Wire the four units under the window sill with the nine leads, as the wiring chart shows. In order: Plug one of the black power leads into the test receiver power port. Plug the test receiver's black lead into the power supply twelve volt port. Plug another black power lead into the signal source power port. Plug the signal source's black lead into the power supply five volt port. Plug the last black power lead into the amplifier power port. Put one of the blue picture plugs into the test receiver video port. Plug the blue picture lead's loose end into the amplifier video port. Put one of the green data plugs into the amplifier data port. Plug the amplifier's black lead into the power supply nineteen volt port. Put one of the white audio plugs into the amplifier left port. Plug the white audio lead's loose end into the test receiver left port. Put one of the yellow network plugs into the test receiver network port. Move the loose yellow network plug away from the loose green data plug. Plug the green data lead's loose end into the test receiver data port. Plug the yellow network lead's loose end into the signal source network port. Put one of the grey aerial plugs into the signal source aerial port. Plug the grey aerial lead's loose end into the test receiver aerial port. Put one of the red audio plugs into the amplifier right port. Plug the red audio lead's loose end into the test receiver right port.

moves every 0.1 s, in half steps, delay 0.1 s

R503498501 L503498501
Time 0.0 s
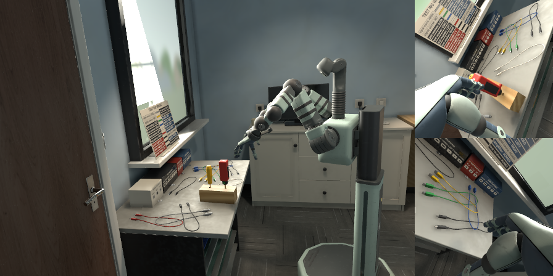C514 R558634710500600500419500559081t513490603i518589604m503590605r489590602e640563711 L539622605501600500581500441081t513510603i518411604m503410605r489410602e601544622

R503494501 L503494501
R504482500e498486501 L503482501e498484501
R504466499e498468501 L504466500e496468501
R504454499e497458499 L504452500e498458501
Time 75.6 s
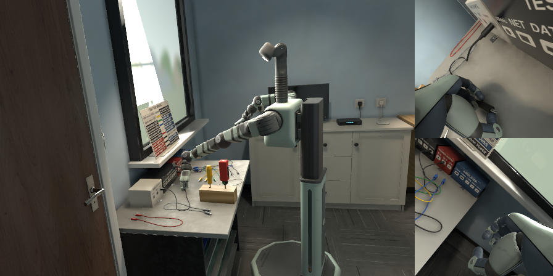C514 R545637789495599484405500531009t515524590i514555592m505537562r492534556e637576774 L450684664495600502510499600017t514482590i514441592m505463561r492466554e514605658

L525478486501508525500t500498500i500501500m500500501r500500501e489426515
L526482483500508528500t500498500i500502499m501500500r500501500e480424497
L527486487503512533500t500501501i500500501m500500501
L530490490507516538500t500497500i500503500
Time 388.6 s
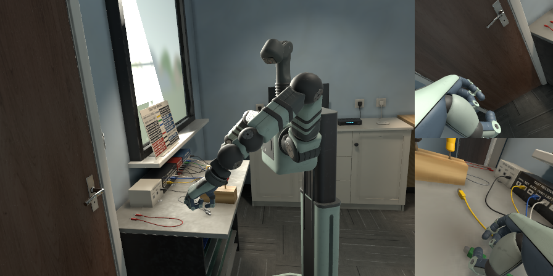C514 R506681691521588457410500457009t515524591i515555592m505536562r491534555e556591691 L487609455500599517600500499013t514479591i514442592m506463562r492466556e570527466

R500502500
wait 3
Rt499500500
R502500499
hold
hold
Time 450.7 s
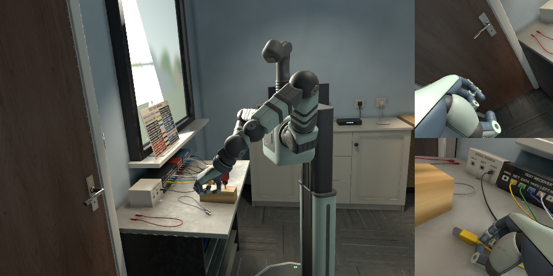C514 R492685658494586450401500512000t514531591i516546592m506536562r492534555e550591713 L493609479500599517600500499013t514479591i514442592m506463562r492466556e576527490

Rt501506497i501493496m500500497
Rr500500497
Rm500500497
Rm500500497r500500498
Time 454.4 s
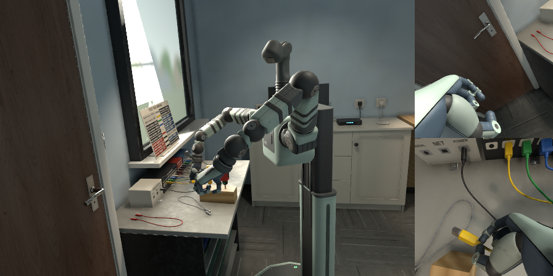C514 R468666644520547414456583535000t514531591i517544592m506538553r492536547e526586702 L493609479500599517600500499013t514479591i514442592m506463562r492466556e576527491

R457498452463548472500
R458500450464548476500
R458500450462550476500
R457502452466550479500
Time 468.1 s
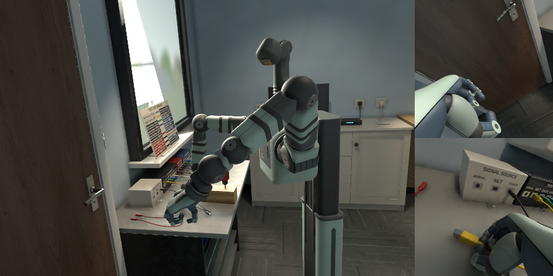C514 R442685612461587469437500578000t514530591i516546592m505536562r492534556e487576609 L475609436501599517600500494013t514479591i514442592m506463562r492466556e559527443

Rt501503499i501496498r500500499
Rt501506497i501494496m500500497r500500497
Rt501507497i501493496
hold
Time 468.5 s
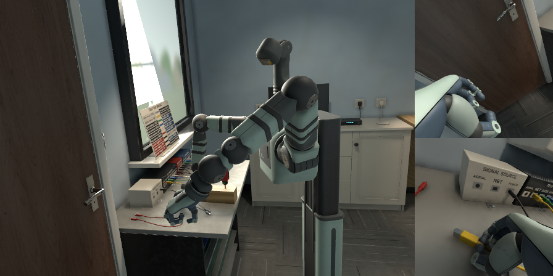C514 R442685612461587469437500578000t515530591i516544592m505536560r492534553e487576609 L475609436501599517600500494013t514479591i514442592m506463562r492466556e559527443

Rm500500497r500500498
Rr500500498
Rm500500497r500500498
hold
Rm500500497r500500498
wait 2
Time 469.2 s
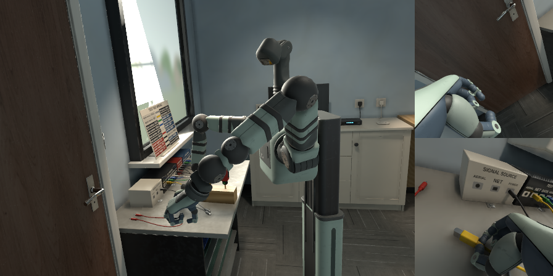C514 R442685612461587469437500578000t515530591i516544592m506537554r492534549e487576609 L475609436501599517600500494013t514479591i514442592m506463562r492466556e559527443

Rm500501498r500501498
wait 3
Rr500501499
hold
R501502502
hold
hold
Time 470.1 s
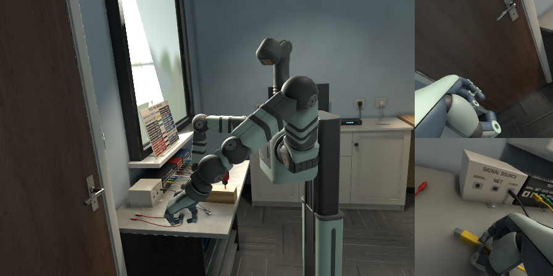C514 R442685612461587469437500578000t515530591i516544592m506537553r492536547e487576609 L475609436501599517600500494013t514479591i514442592m506463562r492466556e559527443

hold
Rt500506497i501496497m500500501
Rt500501499i500501499m500499504r500499503
Rt500496500i499508500m500499508r500497506
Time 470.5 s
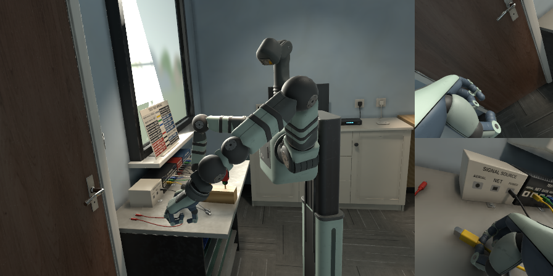C514 R442685612461587469437500578000t515530591i516544592m506537553r492536547e487576609 L475609436501599517600500494013t514479591i514442592m506463562r492466556e559527443

Rt500494500i499510500m500500505r500497506
Rt500494500i499509500m500500503r500499505
Rt500497500i500504500m500500502r500501504
Ri500501500m500500503
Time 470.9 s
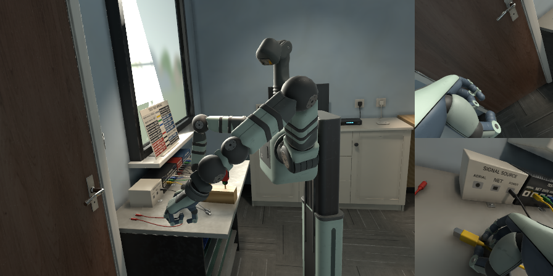C514 R442685612461587469437500578007t515525590i515553591m506537559r492533553e487576609 L475609436501599517600500494013t514479591i514442592m506463562r492466556e559527443

hold
hold
R503502501
hold
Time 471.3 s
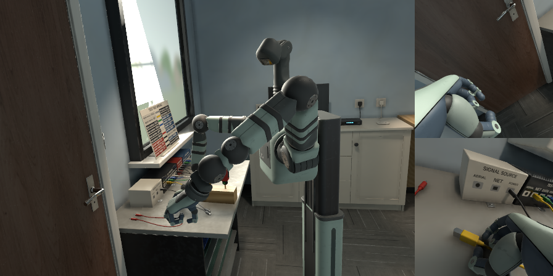C514 R442685612461587469437500578009t515524590i515554591m506537562r492534556e487576609 L475609436501599517600500494013t514479591i514442592m506463562r492466556e559527443

hold
Rt500502500i500498500
Rt500505500i500495500
hold
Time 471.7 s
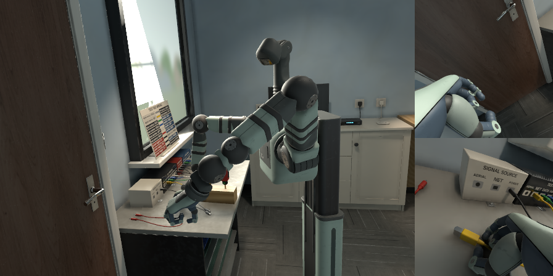C514 R442686612461587469437500578007t515525590i515554592m506537562r492534556e487576609 L475609436501599517600500494013t514479591i514442592m506463562r492466556e559527443

Ri501495500
Ri501495500
Ri501495500
Rt500502500i500495500
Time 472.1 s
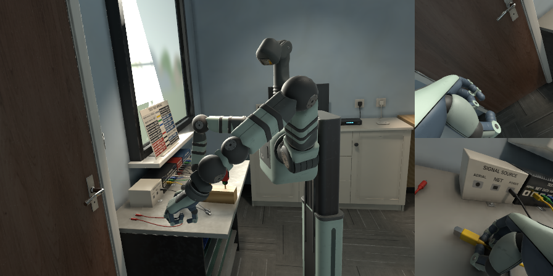C514 R442686612461587469437500578000t515529590i516547592m506537562r492534556e487576609 L475609436501599517600500494013t514479591i514442592m506463562r492466556e559527443

Rt500503500i499500500
Rt500502499i500498499r500500499
Rt500505497i501495497m500500498r500500498
Rt501506497i502493496m500500497r500500497
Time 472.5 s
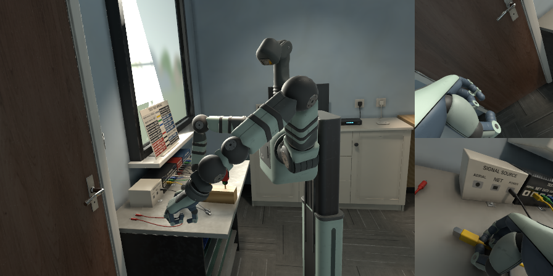C514 R442686612461587469437500578000t514530590i516546592m506537562r492534555e487576609 L475609436501599517600500494013t514479591i514442592m506463562r492466556e559527443

hold
Ri501494497m500500497r500500498
Rm500500497r500500498
Rr500500498
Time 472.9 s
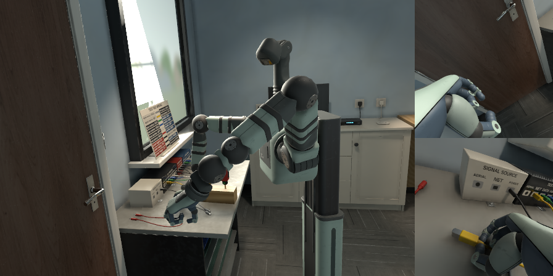C514 R442686612461587469437500578000t515531590i517545592m506537558r492534552e487576609 L475609436501599517600500494013t514479591i514442592m506463562r492466556e559527443

Rm500500497r500500498
hold
Rm500500498r500500498
Rm500500498r500500498
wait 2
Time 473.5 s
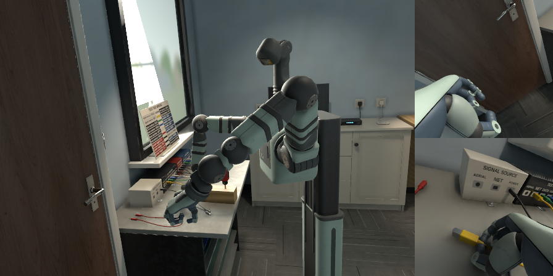C514 R442686612461587469437500578000t515531590i516545592m506537553r492535548e487576609 L475609436501599517600500494013t514479591i514442592m506463562r492466556e559527443

Rm500501499r500501499
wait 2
R497490499497500499500i501493496r500501499
R494482496495502498500t501506497
R492476497489504494500
R490474497480508487500
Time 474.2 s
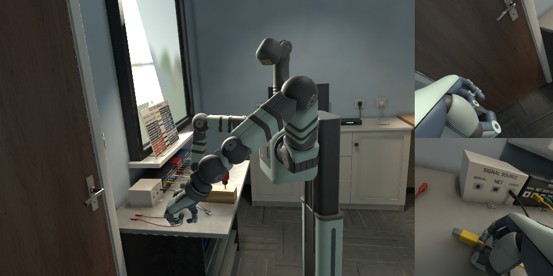C514 R442684612462587468438502578000t515531590i516545592m506538553r492536547e487574610 L475609436501599517600500494013t514479591i514442592m506463562r492466556e559527443

R488472496470514478500
R487472499459516473500
R488474503452518472500
R490478506445522470500
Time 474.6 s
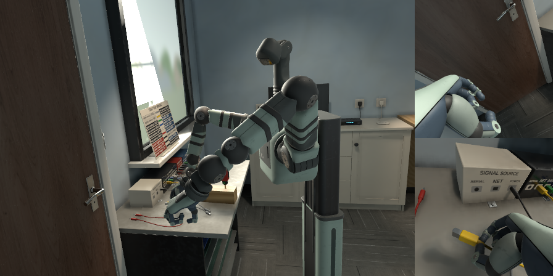C514 R439678610471582452448528580000t515531590i516545592m506538553r492536547e491567617 L475609436501599517600500494013t514479591i514442592m506463562r492466556e559527443

R493484509441524472500
R494488513442524474500
R497490514443524476500
R499492513444524479500
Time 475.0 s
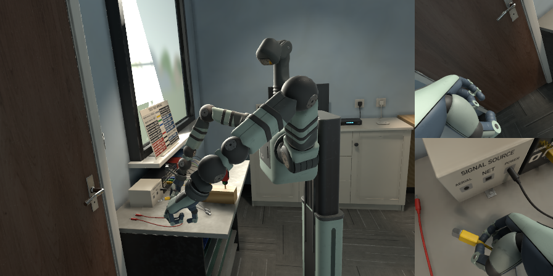C514 R437674611475561425472570566000t515531590i516545592m506538553r492536547e497569631 L475609436501599517600500494013t514479591i514442592m506463562r492466556e559527443

R501496514448526484500
R502498516451528490500
R502498516452530493500
R502500516455530494500
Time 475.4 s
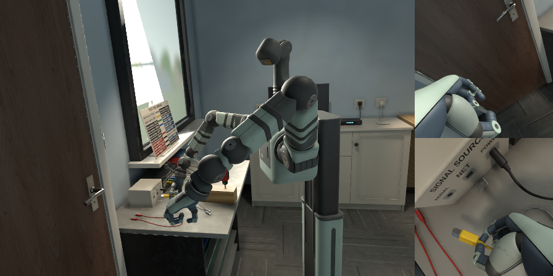C514 R436672614464530412492593535000t515531590i516545592m506538553r492536547e504580643 L475609436501599517600500494013t514479591i514442592m506463562r492466556e559527443

R501500514459526495500
R503500512466522496500
R502498506480514499500
hold
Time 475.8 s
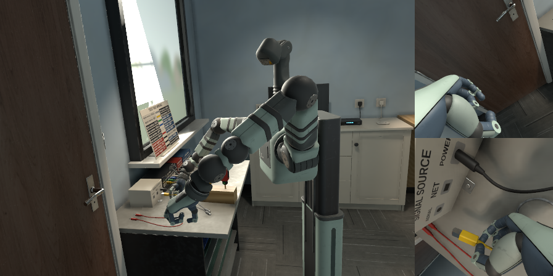C514 R436672617446504416501600504000t515531590i516545592m506538553r492536547e511592650 L475609436501599517600500494013t514479591i514442592m506463562r492466556e559527443

hold
hold
hold
hold
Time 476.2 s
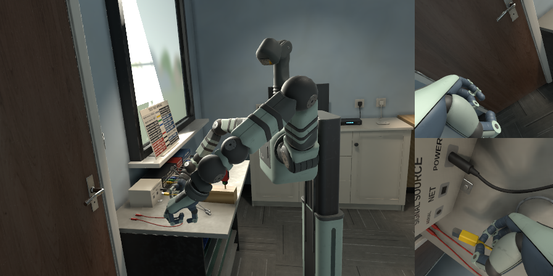C514 R436671617445503416500600503000t515531590i516545592m506538553r492536547e511592650 L475609436501599517600500494013t514479591i514442592m506463562r492466556e559527443

R504498499
R503496497
hold
R502498499
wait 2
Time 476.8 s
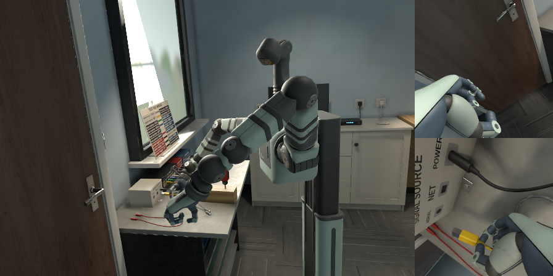C514 R436671617445503416500600503000t515531590i516545592m506538553r492536547e511592650 L475609436501599517600500494013t514479591i514442592m506463562r492466556e559527443

R501498497 B500499500
R502498495 B499497501
R503498490 B498494502
R502498488 B498492503
R502498488500502500500 B497490503
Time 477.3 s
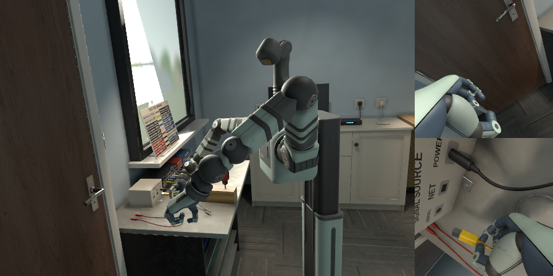C514 R436671616446503416500600503000t515531590i516545592m506538553r492536547e511591651 L476609436501599517600500494013t514479591i514442592m506463562r492466556e560527444

R502500484 B497488503
R503498481500502500500 B496487504
R501498482 B496486504
R503498480500502500500 B496485504
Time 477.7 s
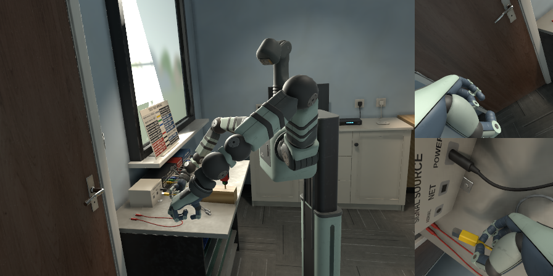C514 R436671617445503416500600503000t515531590i516545592m506538553r492536547e510590655 L478609441501599517600500495013t514479591i514442592m506463562r492466556e561527449

R502498478 B496485504
R501498480500502500500 B496486505
R501498480 B496487504
R501498482 B497488504
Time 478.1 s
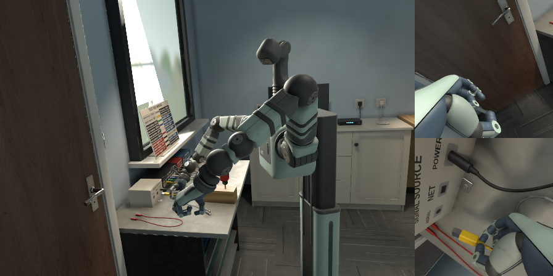C514 R436671617445503416500600503000t515531590i516545592m506538553r492536547e508589661 L480609447501599517600500497013t514479591i514442592m506463562r492466556e564527457

R502498484500502500500 B497490503
R501498487 B498491503
R503498490 B498493502
R501498493 B499495501
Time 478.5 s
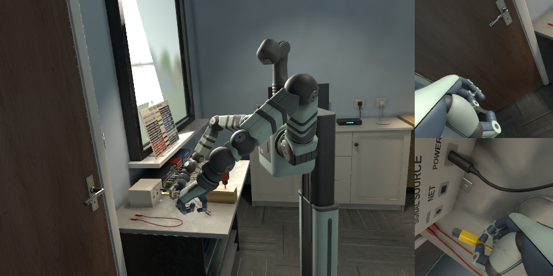C514 R436671617445503416501600503000t515531590i516545592m506538553r492536547e507589663 L482609450501599517600500498013t514479591i514442592m506463562r492466556e565527460

hold
hold
hold
R504498499
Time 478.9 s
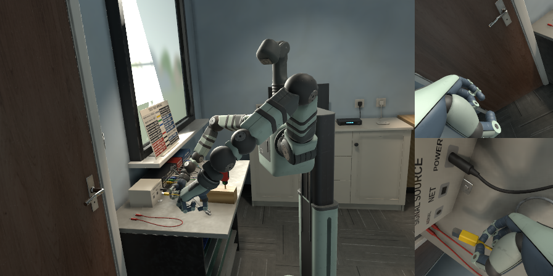C514 R435671617445503416501600503000t515531590i516545592m506538553r492536547e507589664 L482609451501599517600500498013t514479591i514442592m506463562r492466556e565527462

hold
hold
hold
hold
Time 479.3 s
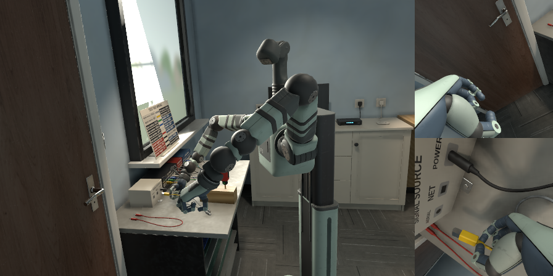C514 R436671617445503416501600503000t515531590i516545592m506538553r492536547e507589664 L482609451500599517600500498013t514479591i514442592m506463562r492466556e565527462

R496504510493508492500
R490508519485516484500
R489510522483518483500
R488508520483516485500
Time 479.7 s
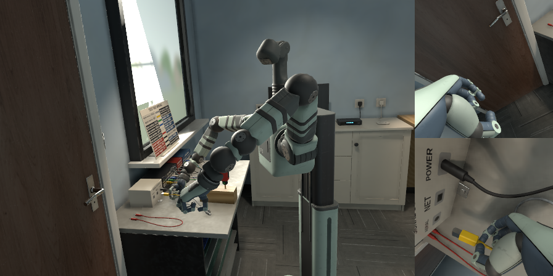C514 R434672619441502420507600497000t515531590i516545592m506538553r492536547e507591664 L482609451501599517600500498013t514479591i514442592m506463562r492466556e565527462

R494506513490510491500
hold
hold
hold
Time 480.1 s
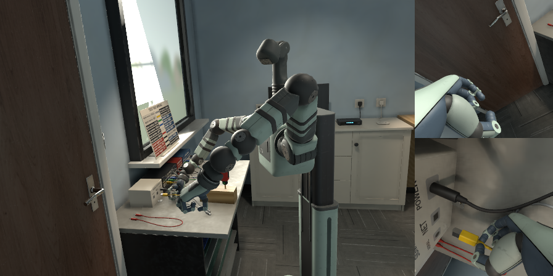C514 R432674622435500424513599489000t515531590i516545592m506538553r492536547e508594664 L482609451501599517600500498013t514479591i514442592m506463562r492466556e565527462

R501498502
R498498505
R497498508
R499498507
R499498507
